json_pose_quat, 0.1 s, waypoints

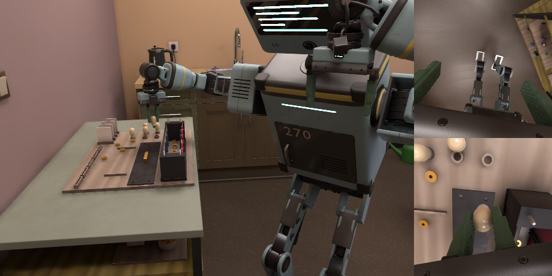R 180 -687 123, 0 -1 -100, -88 48 0, 23. L 401 161 353, 0 0 -100, 0 -100 0, 110. Base. Camera 1127 390 546, -73 -60 -34, -63 78 -3
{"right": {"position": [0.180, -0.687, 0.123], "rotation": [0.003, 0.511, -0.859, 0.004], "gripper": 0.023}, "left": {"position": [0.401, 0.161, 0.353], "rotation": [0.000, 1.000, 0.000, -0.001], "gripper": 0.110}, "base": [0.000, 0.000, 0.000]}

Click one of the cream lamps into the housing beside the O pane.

{"right": {"position": [0.205, -0.649, 0.150], "rotation": [-0.002, 0.626, -0.780, 0.004], "gripper": 0.000}, "left": {"position": [0.401, 0.161, 0.354]}}
